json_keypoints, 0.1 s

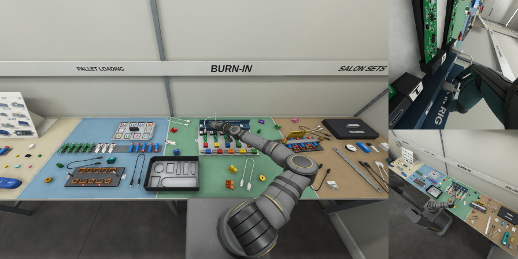R 649 17 65, 87 -8 -48, 12 99 5, 10, tips 11 23 90, 15 54 92, 6 37 53. Base. Head 0 48. Camera 19 158 698, 67 0 -74, 0 -100 0
{"arm": {"points": [543.8, 27.0, 122.6, 646.7, 1.9, 64.3, 650.5, 32.1, 66.0], "thumb": [11.1, 22.6, 90.1], "index": [14.8, 54.0, 91.6], "middle": [5.7, 37.5, 53.5]}, "base": [0.0, 0.0, 0.000], "head": [0.000, 0.839]}

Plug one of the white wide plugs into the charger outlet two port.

{"arm": {"points": [527.6, 27.6, 152.0, 629.3, 0.7, 91.5, 633.6, 35.5, 93.7], "thumb": [13.1, 20.6, 90.1], "index": [14.1, 58.4, 91.5], "middle": [5.7, 37.8, 57.8]}, "base": [0.1, -0.1, 0.000]}
